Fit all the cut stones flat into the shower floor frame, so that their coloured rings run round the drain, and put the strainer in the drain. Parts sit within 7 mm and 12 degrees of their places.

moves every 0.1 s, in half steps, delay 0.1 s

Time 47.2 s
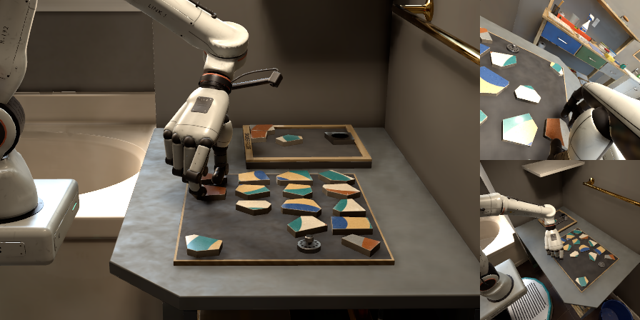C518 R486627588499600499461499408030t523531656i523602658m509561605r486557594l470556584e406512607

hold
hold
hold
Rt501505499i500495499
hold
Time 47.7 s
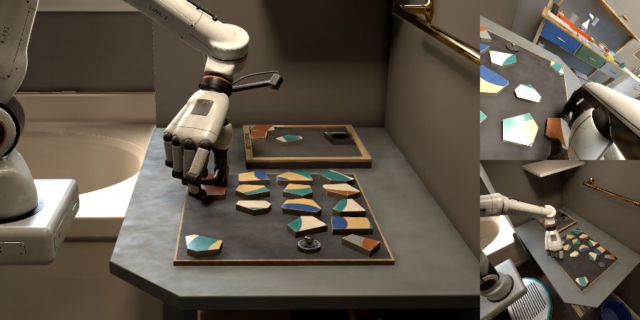C518 R486628588499600499461499408028t523532656i523601658m509561605r486557594l470556584e406512607

hold
Rt500503498i500498498r500500499
Rt500504498i501497498m500500498r500500497l500500498
Rm500500496r500500496l500500497
Rt501506499i501495499m500500496r500500496l500500496
Rt501507498i501494498m500500496r500501496
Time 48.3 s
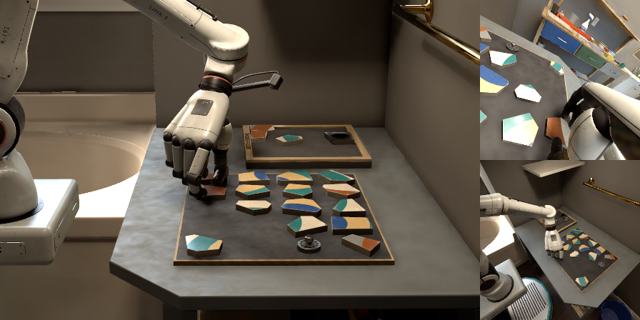C518 R486628588499600499461499408026t523533655i524599656m509562602r486557591l470556582e406512607

Rm500500496l500501497
Rt501508498i501493498r500501497
Ri501492498m500501497l501501498
Rt500509497r499501498
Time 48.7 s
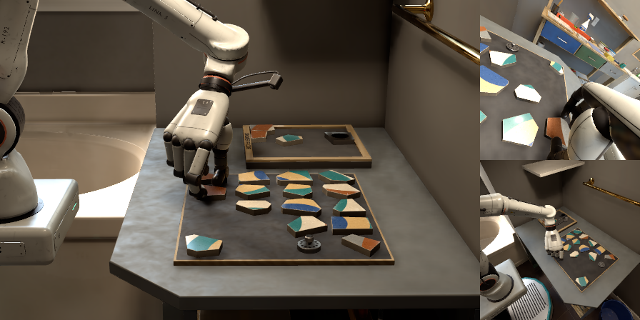C518 R486628588499600499461499408026t524533655i524599657m509562597r486558586l470557578e406512607

hold
Rt500511497i501491497m500500498r500501498l500500498
hold
Rt501512496i502489496m500500497r500501498l500501498
hold
Rt501513496i502488496m500501498r499501498l500501499
R498492500
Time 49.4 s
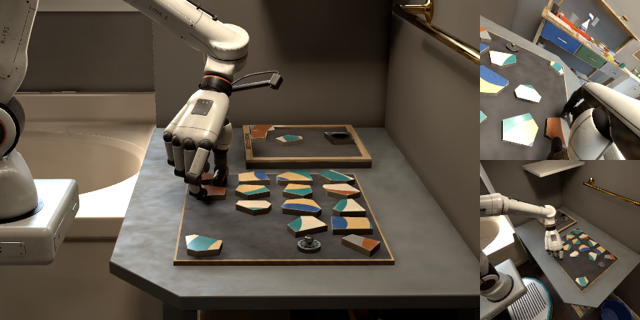C518 R486628588499600499461499408026t523534655i524599657m509563593r486560583l469558575e406512607

R498480500t501514495i502487495m500501498r500501498l501500498
R501464504500494500500
R504454511500484500500t501515495i502486495m500500498r500501498l500501498
R510456526500466500500
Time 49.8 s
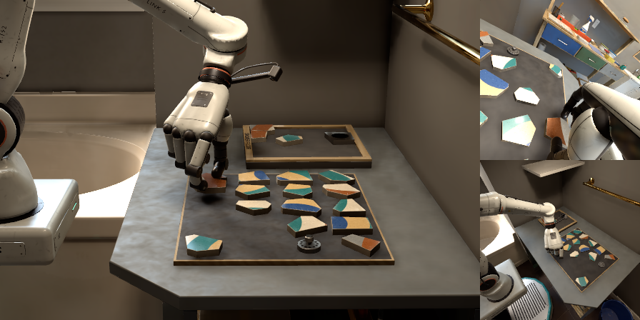C518 R486621589499600499466499406026t524534655i524599657m509564591r486561581l469559573e402511607

R516470541500448500500
R520484552500434500500
R523492560500426500500
R526496565500420498500
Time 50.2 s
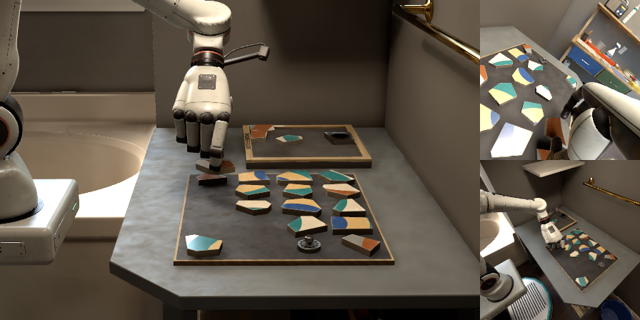C518 R491617600498600499513499401026t524534655i524599657m509564590r486561580l469560573e393509607

R526498565500418498500
R526498565502416498500
R524498565502418498500
R524498565504418499500
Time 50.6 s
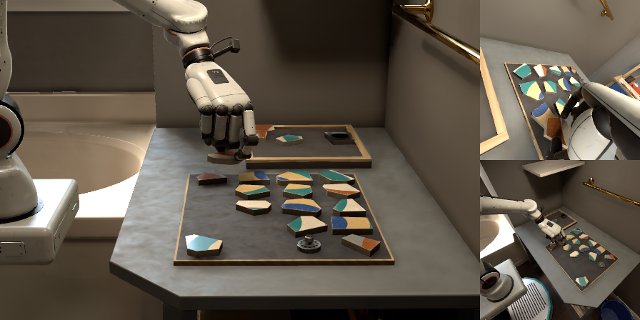C518 R497617614498600497568499427026t524534655i524599657m509564590r486561580l469560573e384508604

R526498565505418497500
R525496561505422497500
R520496554505432497500
R520496550504438499500
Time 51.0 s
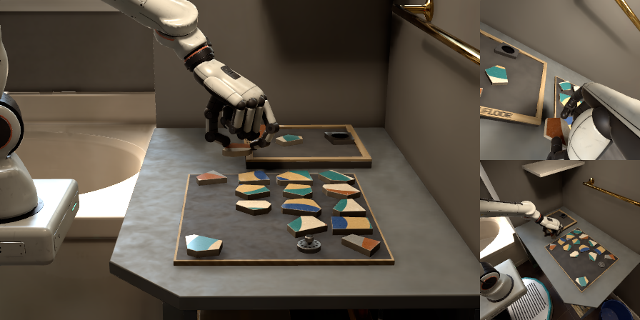C518 R502617628498600498597501476026t524534655i524599657m509564590r486561580l469560573e381508603

R518498541504446499500
R517498535505454497500
R513496531505460497500
R514496529504462499500
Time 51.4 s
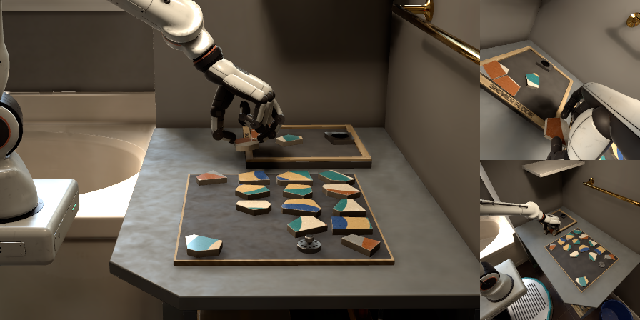C518 R505617637499600498599501513026t524534655i524599657m509564590r486561580l469560573e383508604

R514498529504462499500
R514500529502462498500
R514498529502462500500
R513498533504458501500
